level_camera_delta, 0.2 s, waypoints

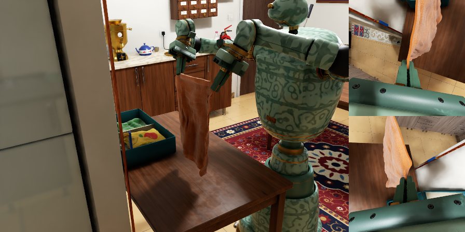R 8 313 1212, -14 75 -65, -77 -50 -40, 4. L 126 314 993, -53 85 -4, 77 50 39, 3. Base. Camera 1520, -2 38 92, 100 5 0

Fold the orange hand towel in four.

R488506493501500501496 L488506493500500500497 B500500500
